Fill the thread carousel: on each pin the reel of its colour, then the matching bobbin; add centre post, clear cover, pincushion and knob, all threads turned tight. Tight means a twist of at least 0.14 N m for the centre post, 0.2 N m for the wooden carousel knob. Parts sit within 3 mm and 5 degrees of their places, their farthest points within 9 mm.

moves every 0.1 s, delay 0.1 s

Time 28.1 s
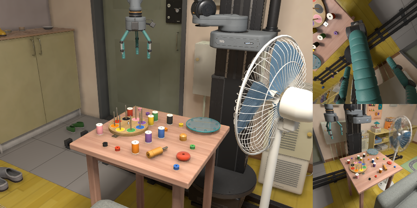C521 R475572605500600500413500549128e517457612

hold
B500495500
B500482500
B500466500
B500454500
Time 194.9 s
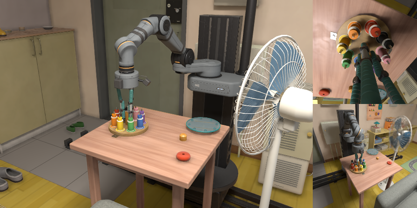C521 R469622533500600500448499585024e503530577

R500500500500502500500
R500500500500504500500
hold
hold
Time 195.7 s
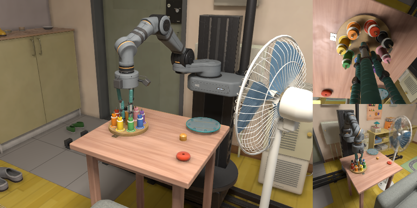C521 R469623533500600500451499587032e503529577

hold
hold
R500498500
R500490500
R500479500
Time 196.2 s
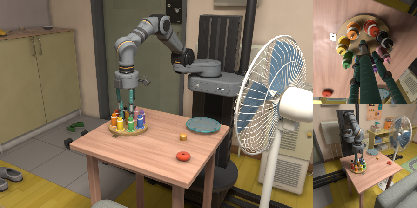C521 R469622533500600501451499587039e503529577

R501466500500502500500
R503458500500505500500
R506463500500510500500
R508474499500514499500
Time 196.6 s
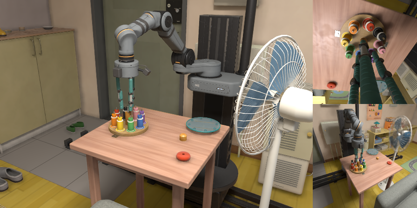C521 R469609533500600500454500589040e506525579

R509484498501517499500
R510490499501518500500
R511495499500518500500
R510498499500517500500
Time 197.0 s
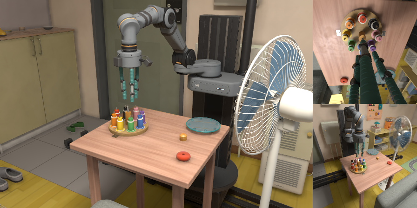C521 R473600532500600500477500597039e509522579

R510500499500517500500
R510502498500518499500e503499502
R510503498500518499500e502500502
R509505500500518500500
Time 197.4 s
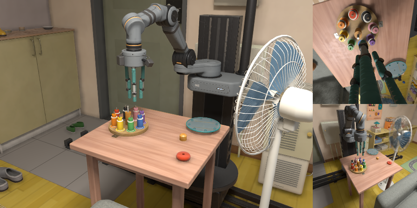C521 R478600531500600500504500600039e511520580

R509507499500516500500
R508508499500514500500
R505506499500508500500
hold
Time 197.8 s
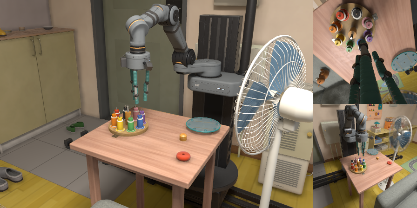C521 R482603531500600500529500596039e513519580

hold
hold
B500502499
B500510497
B500520494
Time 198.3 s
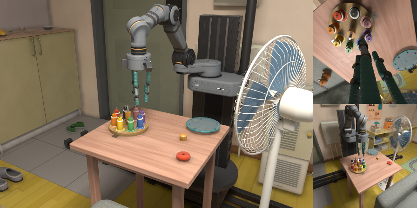C521 R482603531500600500531500595039e513519580

B500531490
B500541487
B499549485
B498555483
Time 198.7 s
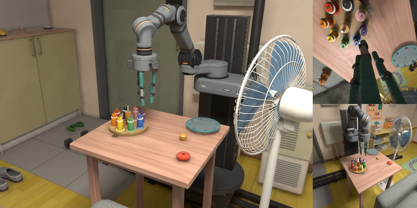C521 R490603528500600500533500594040e522519576

B498560481
B497564480
B495566479
B494566479
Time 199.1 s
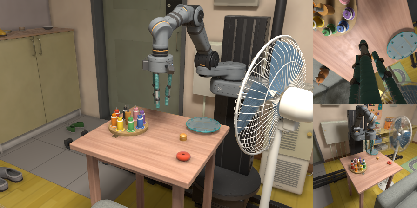C521 R507603521500600500538500592039e542519567

B493565479
B493561481
B493556482
B492549484
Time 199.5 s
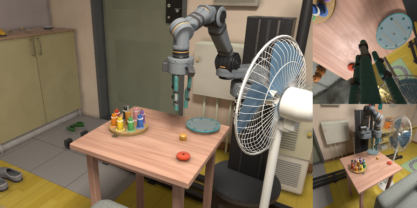C521 R526603514500600500544500590039e564519558

B493541487
B495532490
B496522493
B497512496
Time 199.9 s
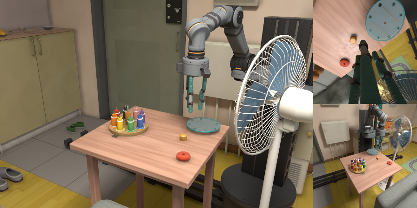C521 R538603510500600500548500588040e578519552

hold
hold
hold
hold
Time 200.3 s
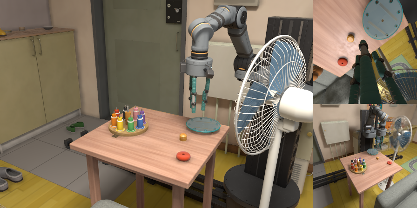C521 R540603509500600500548500587040e581519551

hold
hold
R500504500
R500516500
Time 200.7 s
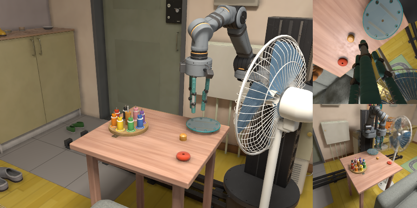C521 R540603509500600500548500587039e580519551

R501529500
R501538500500501500500
R501540500
R500532500
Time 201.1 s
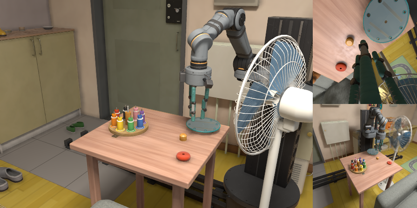C521 R541614509500600500549499587039e579522550

R500521500
R500510500
R500503500
hold
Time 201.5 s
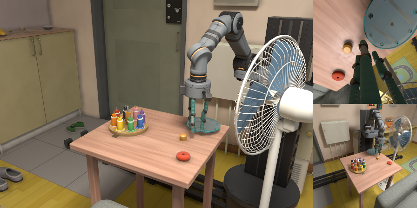C521 R541625509500600500549500587040e577525548

hold
R500507502
R500515503
R500517503
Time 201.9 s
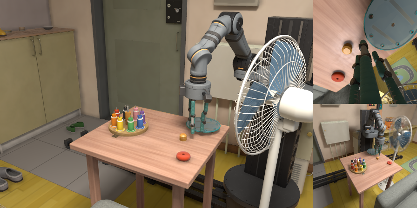C521 R541627510500600500549500587040e576525548

R501514503
R504508506
R505502508
R505500510
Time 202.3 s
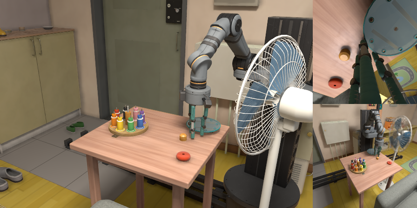C521 R542632512500600500549500587040e575527548

R506500510
R507500511
R506499510
R503497506
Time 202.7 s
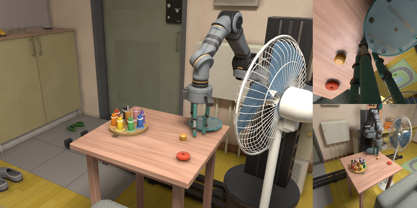C521 R544632516500600500549500587039e577524551

R500495500
R499489498
R500484499
R500489500
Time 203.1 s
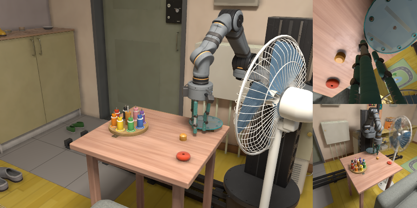C521 R544628517500600500549500587040e578523553

hold
R499500500
hold
R500500500500497500500
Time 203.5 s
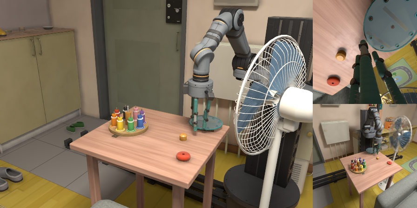C521 R544627517500600500549500587039e579522553

R500500500500480500500
R500500500500462500500
R500500500500454500500
R500500500500454500500
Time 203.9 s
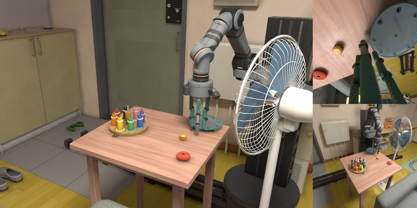C521 R544626517500600500512500599039e579522553

R500500500500453500500
R501499501500456500500e500503505
R502491503498474499500
R503483507496494497500
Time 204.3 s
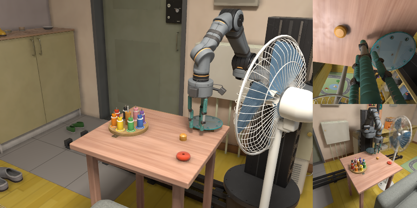C521 R545626517500600500449500586039e579522554

R505482513494505494500
R507486518492510491500
R507490520490511489500
R507493520490511489500
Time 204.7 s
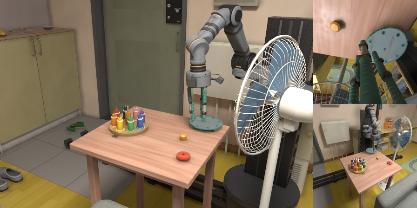C521 R547619523509599489457514589040e579519564

R507496518490511490500
R507498518490511490500
R507498518490511489500
R507499517489510489500
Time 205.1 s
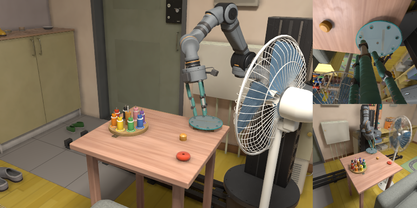C521 R550617531521593471476533591039e577517577

R507500516489510490500
R506500516490511490500
R506500516490511489500
R506501515490511489500
